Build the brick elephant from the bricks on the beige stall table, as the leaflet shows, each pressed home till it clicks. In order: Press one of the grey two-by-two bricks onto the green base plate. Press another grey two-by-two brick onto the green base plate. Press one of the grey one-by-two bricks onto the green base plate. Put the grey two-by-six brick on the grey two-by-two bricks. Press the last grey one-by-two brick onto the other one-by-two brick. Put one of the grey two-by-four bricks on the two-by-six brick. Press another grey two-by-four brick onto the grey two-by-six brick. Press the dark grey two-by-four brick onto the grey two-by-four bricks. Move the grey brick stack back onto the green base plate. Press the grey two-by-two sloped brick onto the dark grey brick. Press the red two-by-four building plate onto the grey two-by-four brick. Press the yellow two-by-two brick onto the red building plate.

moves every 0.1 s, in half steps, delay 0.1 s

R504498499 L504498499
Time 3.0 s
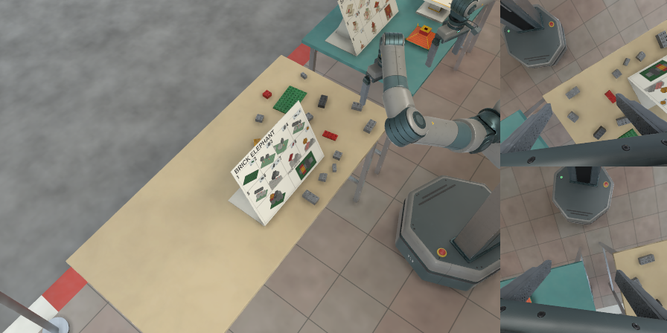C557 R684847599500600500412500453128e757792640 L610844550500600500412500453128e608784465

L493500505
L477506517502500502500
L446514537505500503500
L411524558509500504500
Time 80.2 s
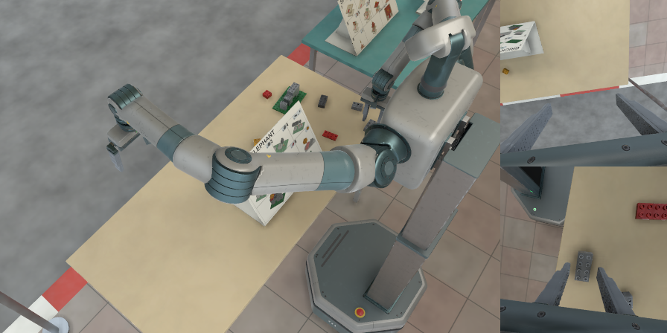C557 R618908566500600500418500558054e671787607 L406775443484598513437500423128e482707378

R502534501
R503526499
R503518499
R501508498
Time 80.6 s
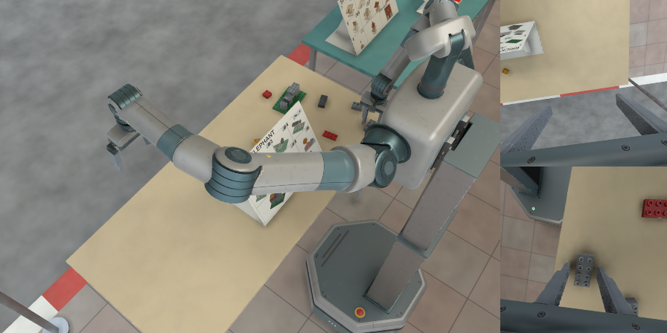C557 R618913566500600500418500558054e669791607 L406775443484598513437500423128e482707378

R503502499500500500460
R503500499500500500460
R503500499500500500463
hold
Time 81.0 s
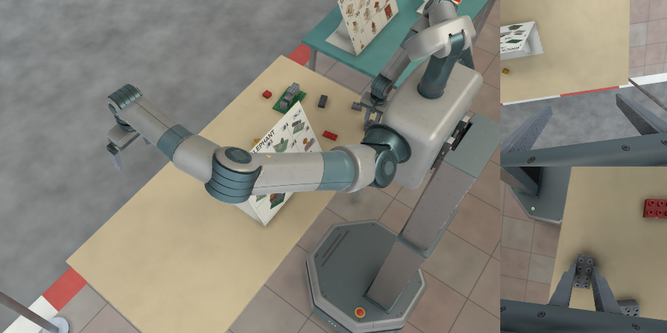C557 R618914566500600500418500558031e669791606 L406775443484598513437500423128e482707378

R502496501
R500482500
R495466502
R470446509
R442436522e467466517
R406438535e437468522
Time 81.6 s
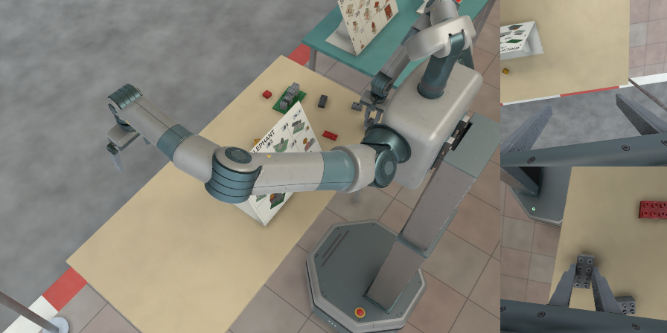C557 R617910567500600500418500558031e670789607 L406775443484598513437500423128e482707378

R380448544e411474522
R365460551501498498500e397482519
R357468554e393486515
R357472554502498501500e389488509
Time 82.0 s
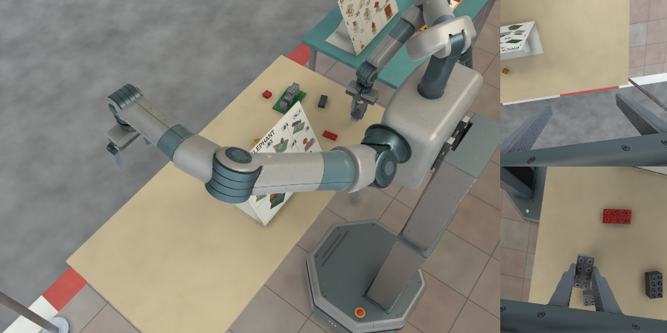C557 R599901573500600500418500558031e658785610 L406775443484598513437500423128e482707378

R357474554e388488504
R360476553501498503500e388488500
R357476554
R357474554
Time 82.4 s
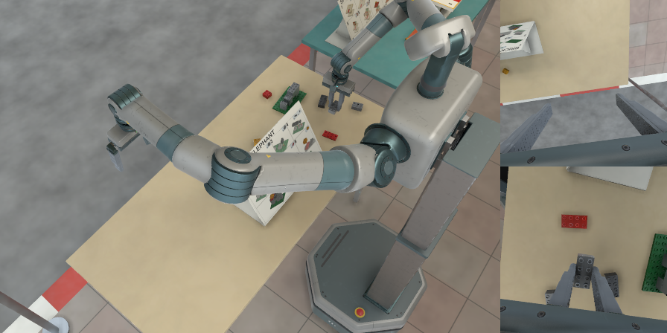C557 R576897582501600500418500557031e640782611 L406775443484598513437500423128e482707378

R357474554502498501500
R357476554
R360480553502498501500
R365488551501498503500
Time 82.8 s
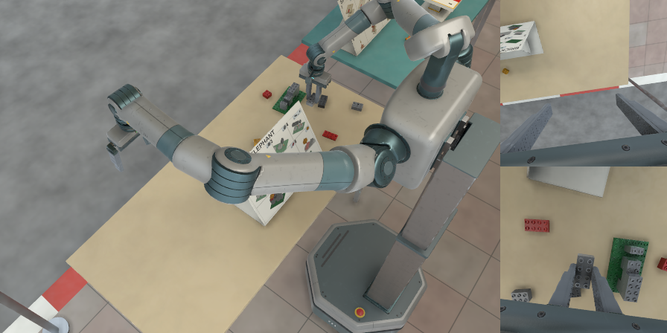C557 R552893591501600500417501556031e622782609 L406775443484598513437500423128e483707378

R375498546
R403520536501498503500
R433538527
R468546515
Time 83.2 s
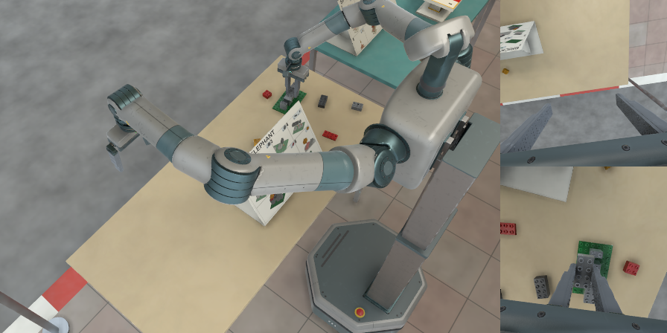C557 R530893599500600500417500555031e605784603 L406775443484598513437500423128e483707378

R489540506
R499524502e482514486
hold
R504502502500500500500
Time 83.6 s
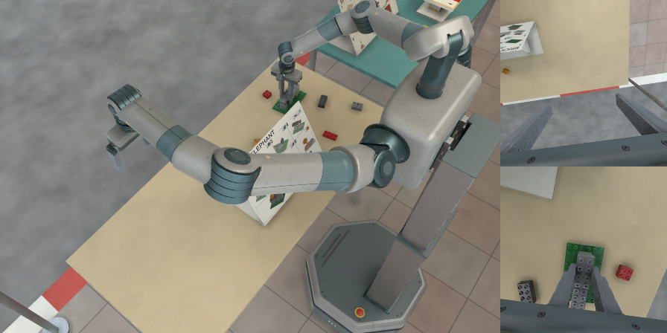C557 R525899601500600500416500555031e600789599 L406775443484598513437500423128e483707378

hold
hold
R503498499
R504498500
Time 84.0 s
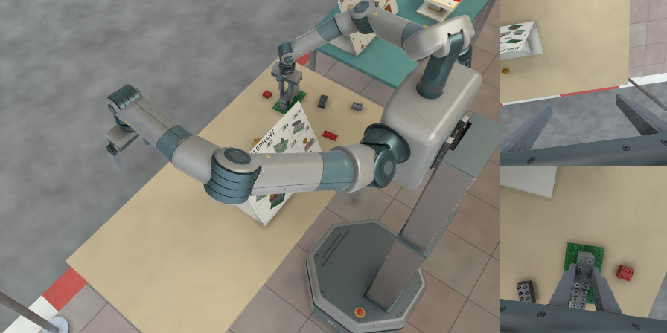C557 R525900601500600500416500555031e599789599 L406775443484598513437500423128e483706378

R507500503
R507504505
R507506505
R504508502
R504506502
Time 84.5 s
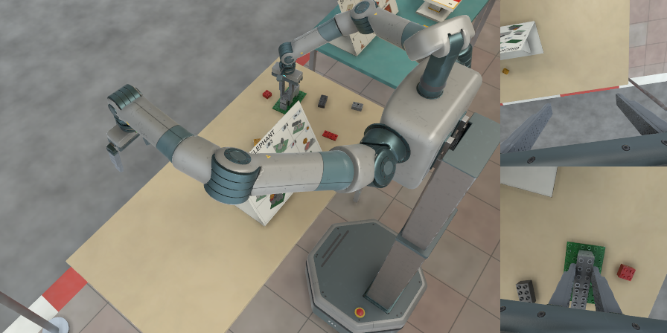C557 R526901602500600500416500555031e600789599 L406775443484598513437500423128e483706378

R504506500
R505502498
hold
R506500500
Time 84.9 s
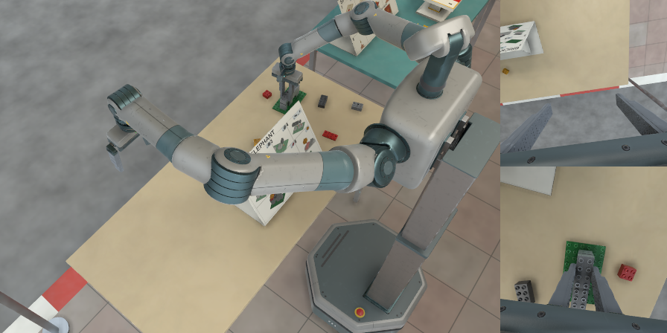C557 R526902602500600501416500555031e600790599 L406775443484598513437500423128e483706378

R505500504
R498500504
R497500501
R500500496
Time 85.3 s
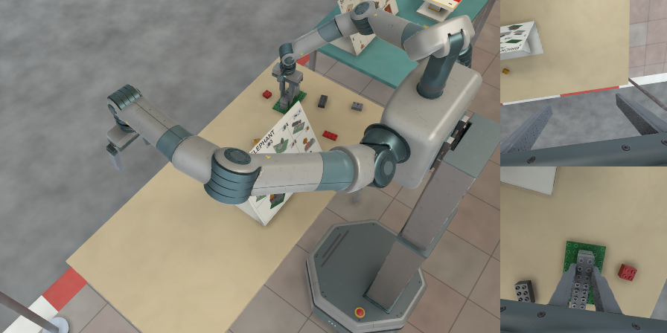C557 R526902602500600500416500555031e600790599 L406775443484598513437500423128e483706378

R502500494
R505502498
R504508500
R504518500
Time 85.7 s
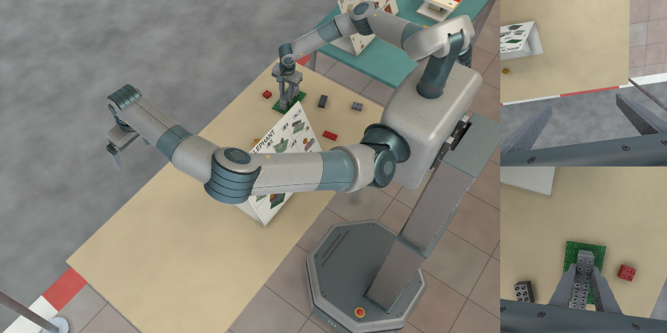C557 R526902602500600501416500555031e599790599 L406775443484598513437500423128e483706378

R504522500
R504522500
R504514500
R506504500
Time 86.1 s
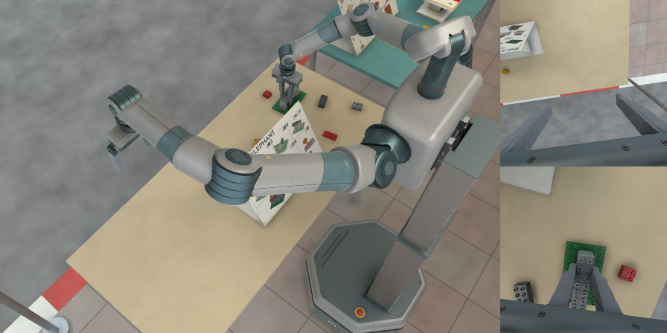C557 R526903602500600501416500555031e599791598 L406775442484598513437500423128e482706378

R506500500
hold
hold
R504498500
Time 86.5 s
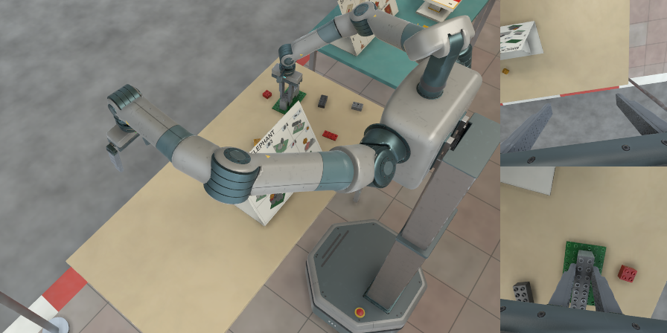C557 R526903602500600500416500555031e599791598 L406775443484598513437500423128e482707378

hold
hold
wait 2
R504498500
hold
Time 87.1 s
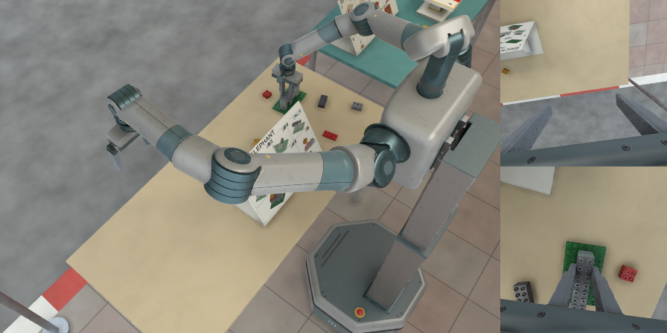C557 R526903602500600500416500555031e599791598 L406775443484598513437500423128e483706378

hold
hold
R504498502500500500515
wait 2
R503498499
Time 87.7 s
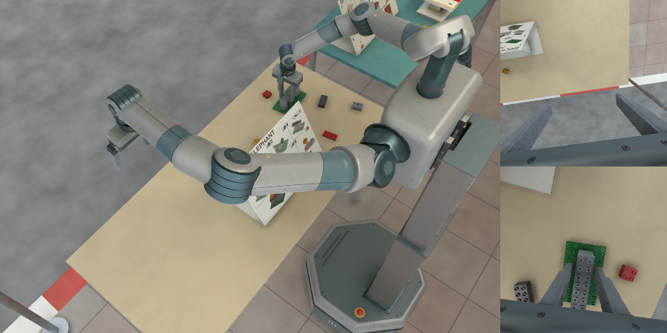C557 R526903602500600500416500555046e600791598 L406775443484598513437500423128e483706378

R503490499
R503474499
R511458500500506500500
R523450501500518500500
R544456503500536500540
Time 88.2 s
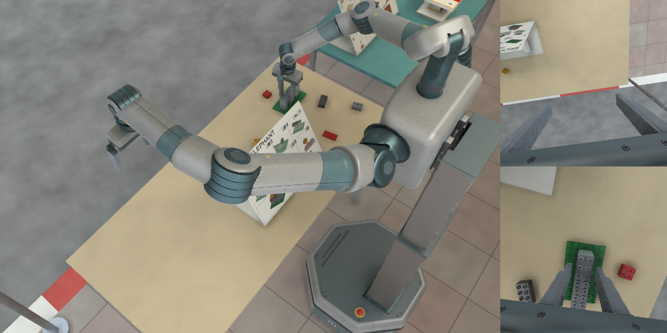C557 R527900602500600500417500555046e600789600 L406775443484598513437500423128e483706378

R565472505498554499500
R582488505498568499500
R590500507499576502500
R593506505499580502500
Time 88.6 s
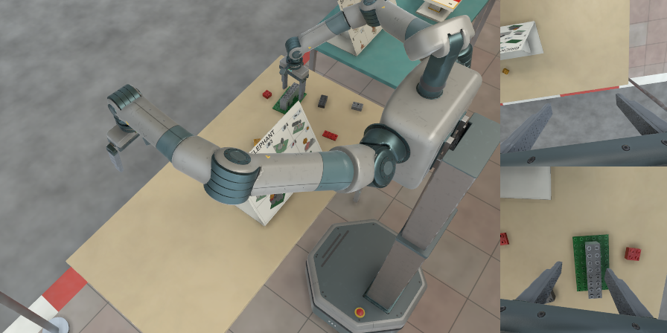C557 R535894603500600500433500575086e609785605 L406775443484598513437500423128e483706378

R593510505500582500500
R594510504498582499500e575502518
R594512504498582499500e574500515
R591514505500578500500
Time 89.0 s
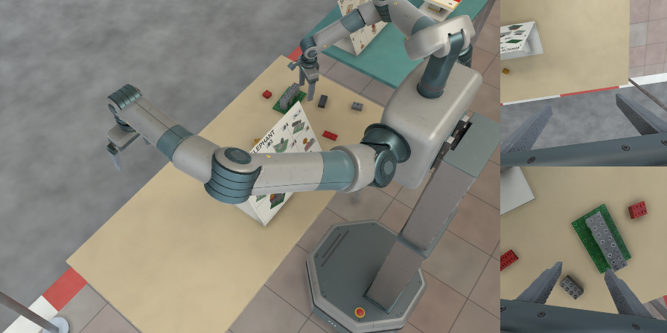C557 R550896604500600500474500596086e623784609 L406775443484598513437500423128e483707378

R587518505500574500500
R576526505500564500500
R561538503500552500500
R541542500500536500500
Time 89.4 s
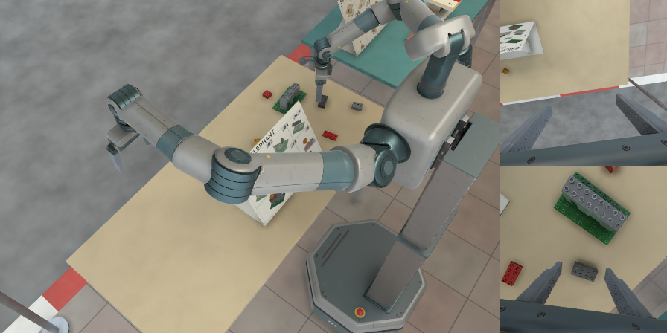C557 R564899605500600500516500599086e636785611 L406775443484598513437500423128e483707378

R523540501500520500500
R511528500
R503516499
hold
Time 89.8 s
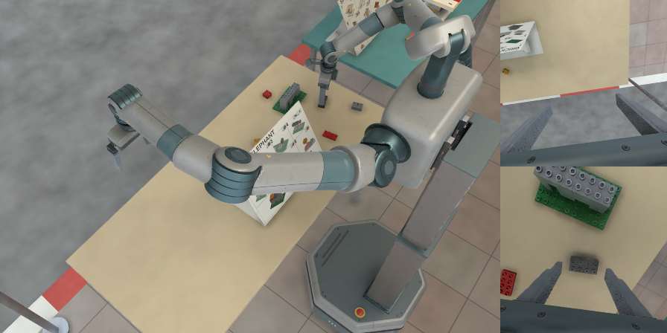C557 R569905605500600500532500595086e639789610 L406775443484598513437500423128e482707378

hold
R503498499
hold
R503500499
R502514501
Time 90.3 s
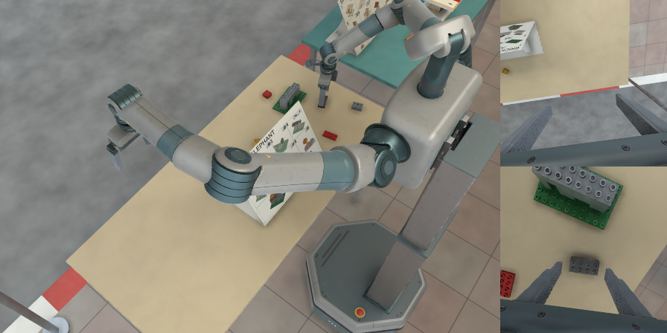C557 R569906605500600500532500595086e639789610 L406775443484598513437500423128e482707378

R502528501
R502536501
R502536501
R504526500
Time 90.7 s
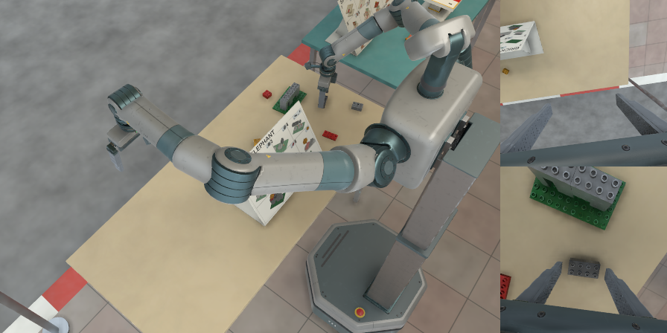C557 R569911605500600500532500595086e638791609 L406775443484598513437500423128e482707378

R503518499
hold
R503502499500500500460
R503500499500500500460
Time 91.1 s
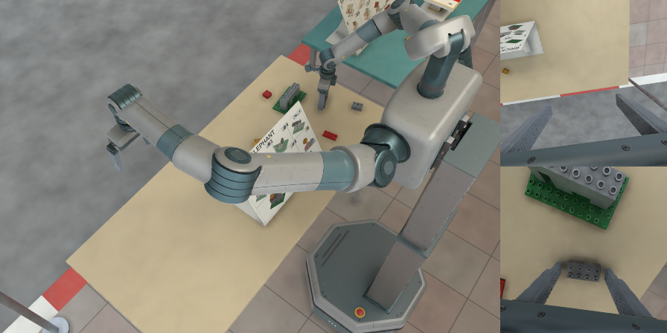C557 R569914605500600500532500595086e637794608 L406775443484598513437500423128e482707378

R503498499500500500460
R502498501500500500490
R503496499500500500490
R500480500500500500490e496486505
R496460498500496500500e494474509
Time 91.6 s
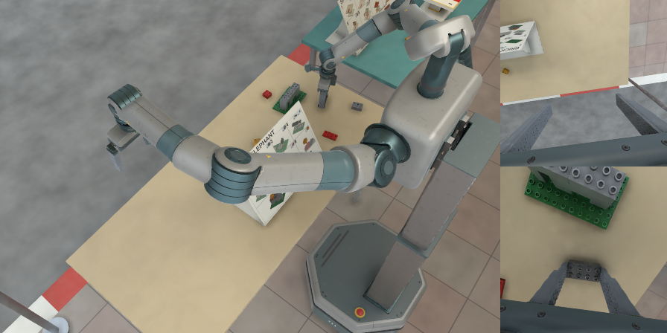C557 R569914605500600500532500595063e637794608 L406775443484598513437500423128e482707378

R477436499500478500500
R455424499500458500500
R433428501500436500500
R419440502500422500500
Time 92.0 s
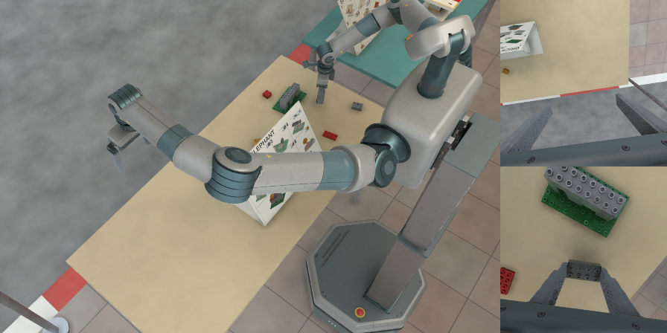C557 R565904605500600500519500598063e636788610 L406774443484598513437500423128e482707378

R411454501500416500500
R407460501500414500500
R408464499500412500500
R409462502500412500500
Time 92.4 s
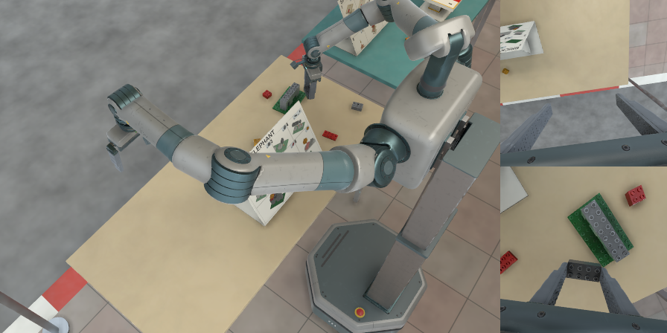C557 R550897605500600500472500596063e625785609 L406775443484598513437500423128e482707378

R412466499502414501500
R416472500501420503500
R426486500501430503500e426500474
R442502500500444500500
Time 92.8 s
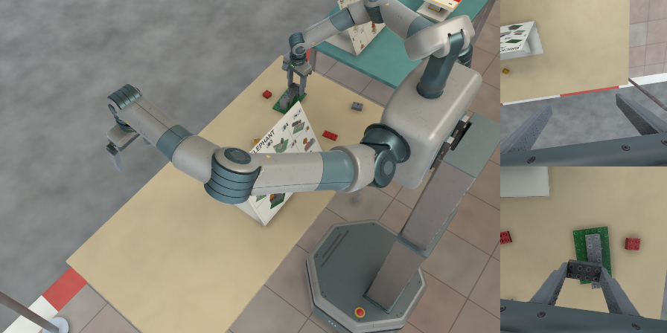C557 R535891605500600500430500572063e612783606 L406775443484598513437500423128e483706378

R463516500500462500500
R482524501
R496520500
R502510501501498503500
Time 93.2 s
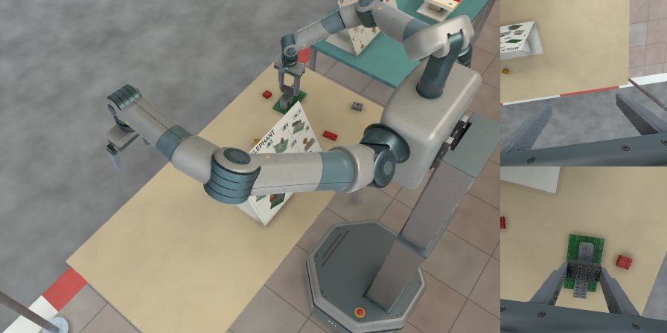C557 R528894605500600500417501555063e603784602 L406775443484598513437500423128e483706378

hold
hold
R503498499500500500500
hold
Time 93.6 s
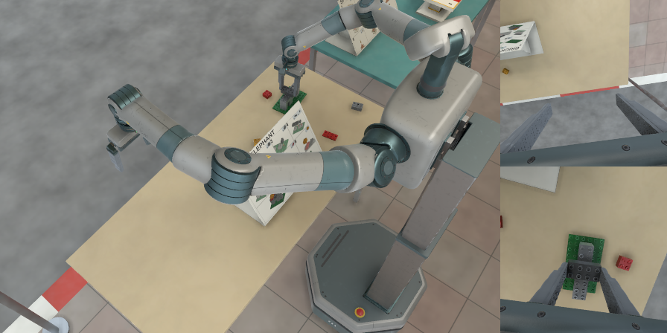C557 R529895605500600500416499555063e603785602 L406775443484598513437500423128e483706378

R503502499
R504506502
R504510502498498499500
R504510502
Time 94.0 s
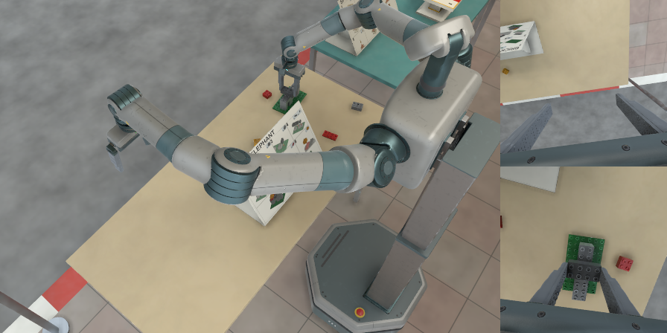C557 R528896605500600500416500555063e603786602 L406775443484598513437500423128e483707378

R503508499
R504504495
R505502498
R506500502
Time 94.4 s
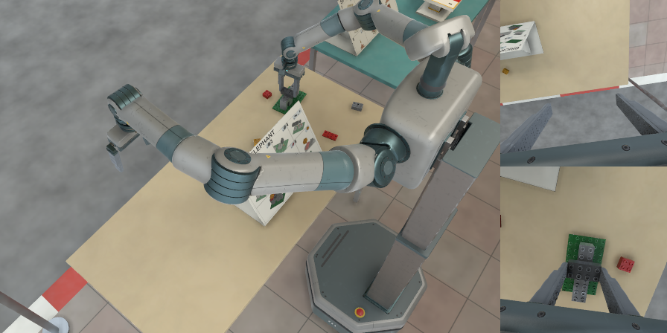C557 R528897605500600499416501554063e603787601 L406775443484598513437500423128e483706378

R504500506
R500500504
R498500499
R500500494
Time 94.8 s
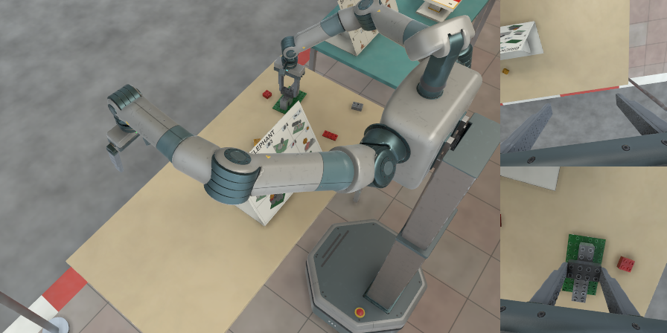C557 R529897606500600499416501554063e603787601 L406775443484598513437500423128e483707378

R502500494502500501500
R503502497
R504508500
R504518500
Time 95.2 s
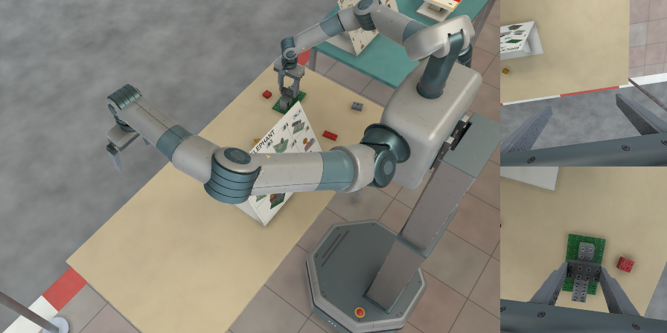C557 R528897605500600500416500554063e602787601 L406775443484598513437500423128e483707378

R504522500
R504522500
R504512500
R504504500
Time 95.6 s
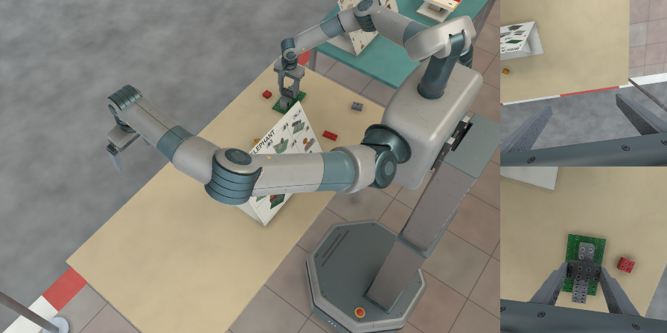C557 R528898605500600500416500554063e602788601 L406775442484598513437500423128e482706378

R504500500
hold
hold
hold
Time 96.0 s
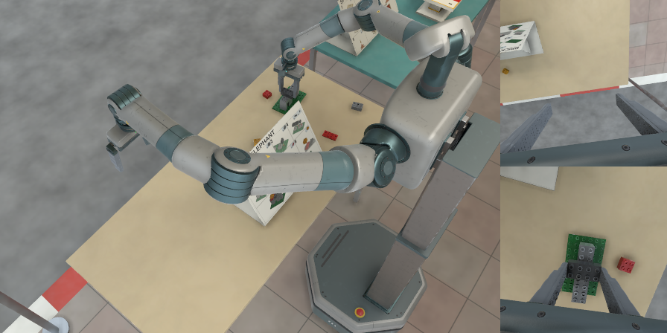C557 R528898605500600500416500554063e602788601 L406775443484598513437500423128e482707378

R504500500500500500515
hold
hold
hold
R502494501
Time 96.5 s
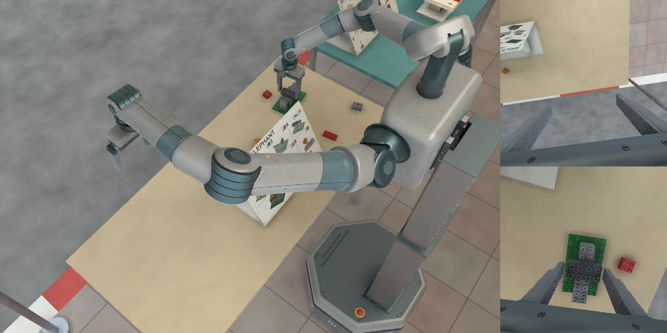C557 R529898605500600500416500554078e602788601 L406775443484598513437500423128e483706378

R503478499
R506458496500502500476
R518438477500508500500
R536428454500518500500
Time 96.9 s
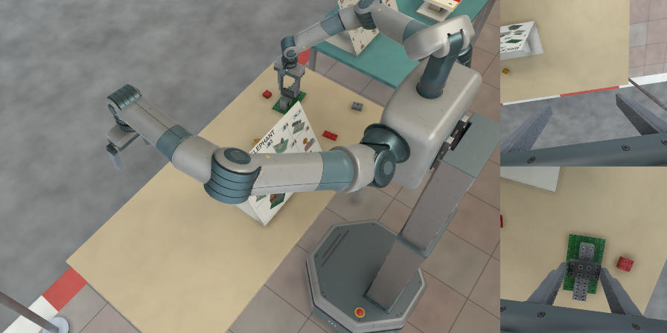C557 R529895605500600500416500555063e603786602 L406775443484598513437500423128e483706378

R559434418500530500500
R579446392500542500500
R591464371498548499500e549474522
R594474364498550499500
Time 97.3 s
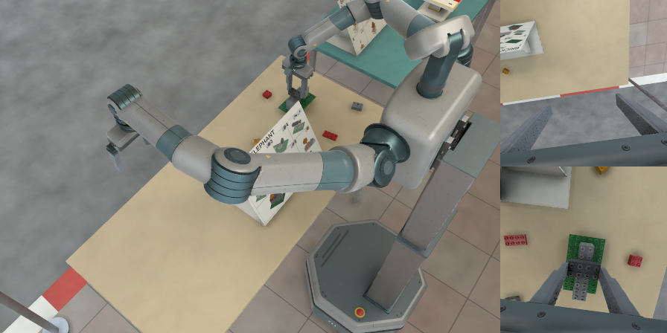C557 R538885592500600501427500568063e611779607 L406775443484598513437500423128e483707378

R596482360498552499500
R592484358498552499500
R584484353498554499500
R571484347498554499500
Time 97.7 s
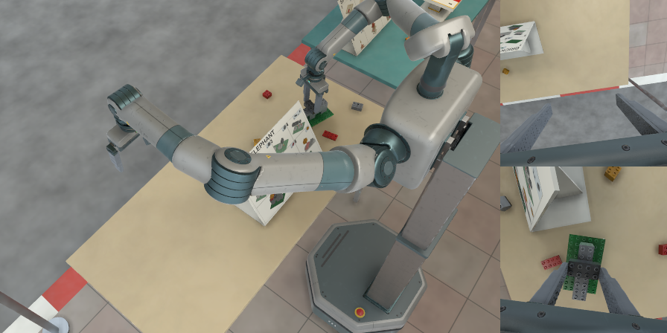C557 R553881569500600501450499587063e618777609 L406775443484598513437500423128e483707378

R548484340498554499500e455544477
R528486336498552499500e428554464
R512498343498550499500e411564449
R505514349498548499500e410576440
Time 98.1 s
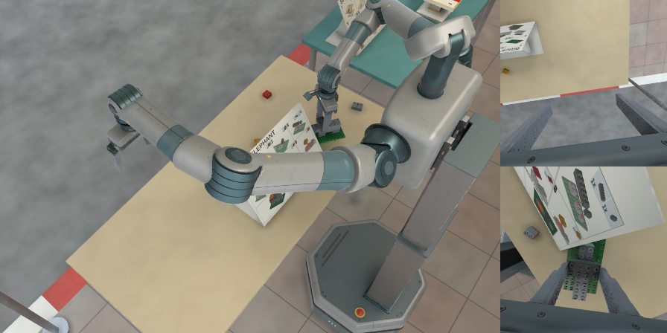C557 R560879543500600500478500598063e614785606 L406775443484598513437500423128e483707378

R501542356498550499500
R500566362497550501500
R502586369497550501500
R500592377499548502500
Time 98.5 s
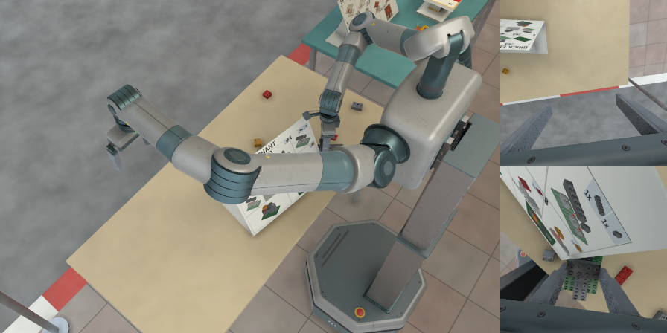C557 R560887520501600500506500600063e599799595 L406775443484598513437500423128e482707378

R501592397499540502500
R500584420499530502500e484582427
R504572452500520500500
R506566474
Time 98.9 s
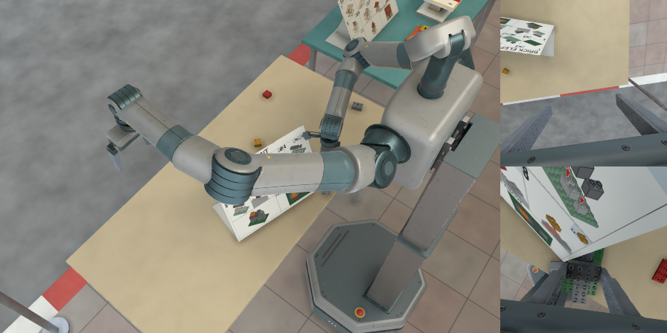C557 R559899502499600499528501596064e594817581 L406774442484598513437500423128e482706378

R507548492
R506534500
hold
hold
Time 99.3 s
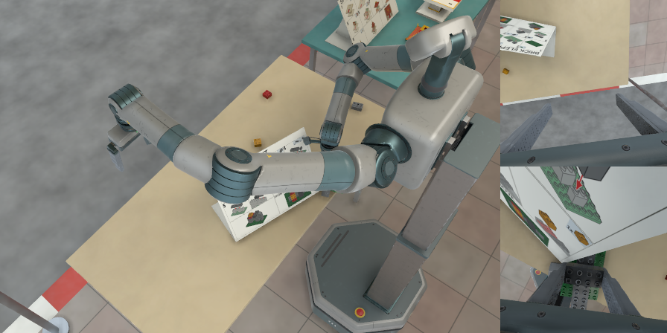C557 R559903500499600499530502595064e594821577 L406775443484598513437500423128e482706379

hold
hold
R513504501503502499540
R520482498503502499540
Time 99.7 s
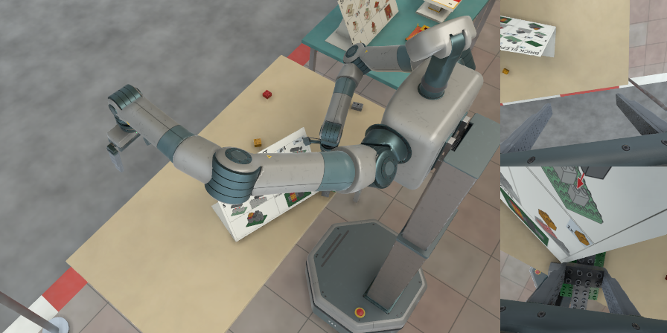C557 R560903500500600499530501595064e594821577 L406775443484598513437500423128e482707379

R535448493503502499540
R539412490502500501536
R538414492e489472515
R530436495e489476511
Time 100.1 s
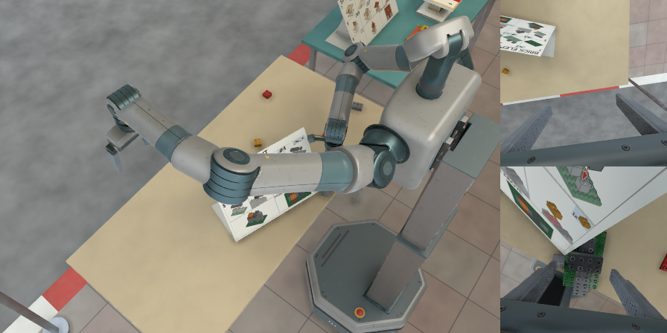C557 R564895499500600500531500595123e594821578 L405775443484598513437500423128e482707378

R518464499500500500500e491484507
hold
hold
hold
